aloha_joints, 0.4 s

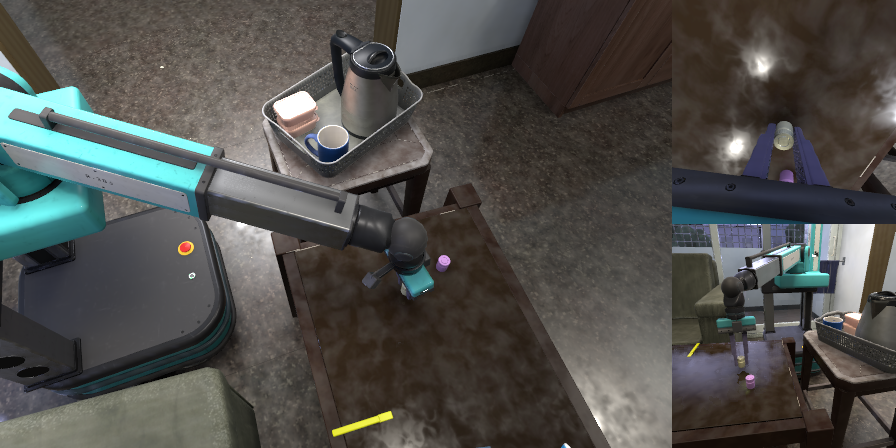R joints 32 79 219 6 -71 -39, 711 -380 512, 17 2 -99, -9 100 0, 26. Torso joints 396. Camera 426 -683 1432, 18 48 -86, 94 -35 0
[0.559, 1.380, 0.219, 0.110, -1.245, -0.676, 0.21, 0.396]

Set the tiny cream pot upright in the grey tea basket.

[0.503, 1.460, 0.186, 0.100, -1.320, -0.609, 0.00, 0.395]
